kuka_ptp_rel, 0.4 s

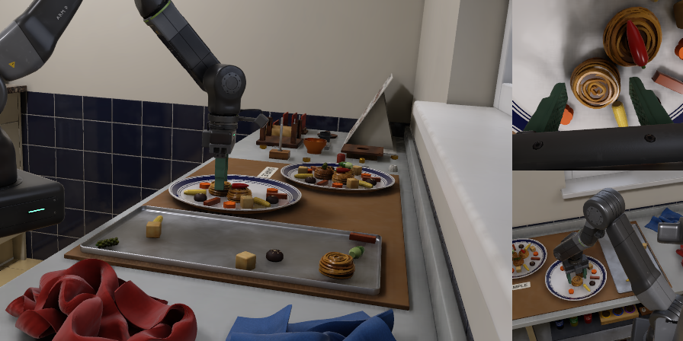R joints -64 47 89 -1 43 29, 337 418 45, 1 0 -100, 58 -82 1, 65. Torso joints 476. Base. Camera 1138 -518 356, -59 78 -22, 79 61 6

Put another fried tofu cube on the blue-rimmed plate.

PTP_REL {A1 7.19, A2 -7.29, A3 7.10, A4 0.02, A5 0.15, A6 -7.71}
GRIP(32.0)
